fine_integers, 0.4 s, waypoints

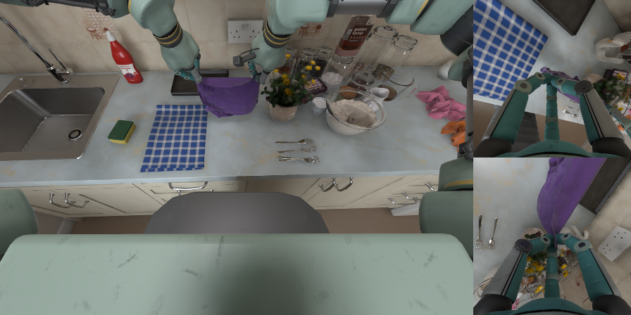R 573 -67 1146, 37 13 -92, 93 -3 37, 0, tips 0 -3 146, 6 8 148, -6 3 149. L 575 125 1146, 37 -13 -92, 83 -40 39, 0, tips 0 6 146, 10 -2 148, -4 -3 146. Base. Head 0 60. Camera 94 0 1485, 50 0 -87, 0 -100 0
57330,-6701,114620,20717,20557,5438,0,0,-304,14571,609,840,14785,-605,319,14873,57506,12503,114593,23605,15023,3522,0,0,605,14569,954,-228,14819,-381,-304,14569,0,0,0,-20,10459

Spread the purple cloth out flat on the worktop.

56040,-7369,110427,20698,20562,5450,5564,0,2850,12010,-3326,-1863,10474,3568,-2024,10324,56154,11802,110432,23600,14998,3528,5045,0,-2485,12147,-3279,1850,10456,3166,1868,10674,-10,4,2,-22,10459
